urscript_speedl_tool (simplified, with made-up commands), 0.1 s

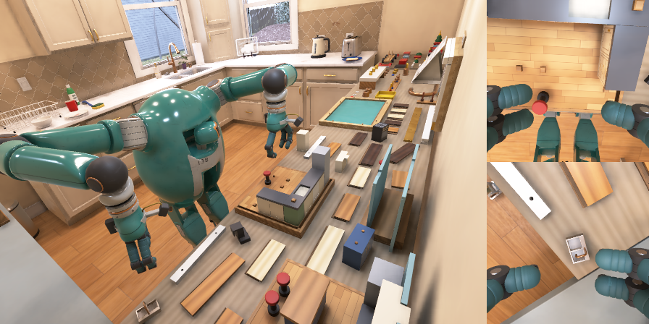R -290 463 401, 1 100 0, 35 0 -94, 41, tips 0 -30 129, 12 29 130, -12 28 130. L 66 417 745, 0 100 0, -58 0 -82, 53, tips 0 35 133, 12 -35 135, -12 -35 135. Base. Camera 639, -7 51 86, 99 13 0

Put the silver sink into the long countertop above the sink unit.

right: speedl(in_tool([-0.092, 0.017, 0.190, 0.01, -0.04, -0.58]), a=5)
right: rq_move(168)
right: set_thumb([0.000, 0.000, 0.000])
right: set_index([0.000, 0.000, 0.000])
right: set_middle([0.000, 0.000, 0.000])
left: speedl(in_tool([-0.042, -0.261, -0.155, 0.00, 0.00, 0.00]), a=5)
left: rq_move(147)
left: set_thumb([0.000, 0.000, 0.000])
left: set_index([0.000, 0.000, 0.000])
left: set_middle([0.000, 0.000, 0.000])
set_base([0.000, 0.000, 0.00])
